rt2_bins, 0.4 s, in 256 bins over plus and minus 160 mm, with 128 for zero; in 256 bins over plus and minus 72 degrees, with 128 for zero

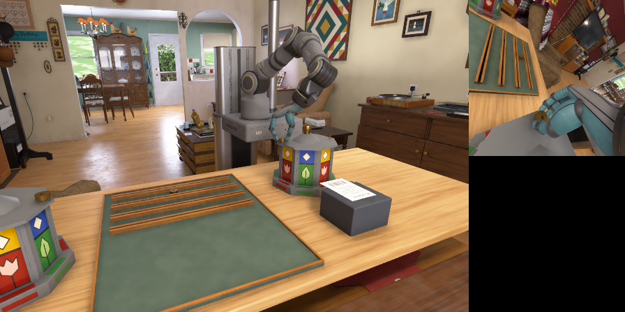R 474 -124 163, 2 -1 -100, -74 -67 -1, 16, tips 16 23 105, 20 52 105, 5 52 104. Base. Camera 1178 -589 381, -87 38 -32, 40 92 -2

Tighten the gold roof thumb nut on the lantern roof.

0 128 128 128 128 128 60 248 129 117 132 129 133 130 128 133 130 128 128 128
